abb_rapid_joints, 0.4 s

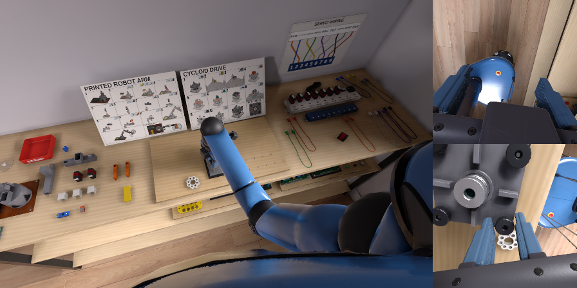R joints -14 14 90 0 -104 -97, 510 -112 983, 0 0 -100, -94 -34 0, 30. L joints 86 -2 115 0 -113 0, 102 548 1012, 0 1 -100, 100 -8 0, 94. Torso joints 845. Base. Head -15 57. Camera 98 -18 1758, 53 -14 -84, -26 -97 0
T_ROB_R: MoveAbsJ [-13.5,14.2,89.6,0.0,-103.8,-96.6], vmax, fine, tool0;
T_ROB_R: g_MoveTo 30.5;
T_ROB_L: MoveAbsJ [86.2,-2.0,115.1,0.0,-112.7,-0.5], vmax, fine, tool0;
T_ROB_L: g_MoveTo 94.0;
Set_torso [845.0];
Set_base [0.0,0.0,0.0];
Set_head [-14.8,56.9];

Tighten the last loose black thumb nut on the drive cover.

T_ROB_R: MoveAbsJ [-13.6,14.2,89.5,0.0,-103.8,-113.6], vmax, fine, tool0;
T_ROB_R: g_MoveTo 0.5;
Set_base [0.0,0.1,0.0];
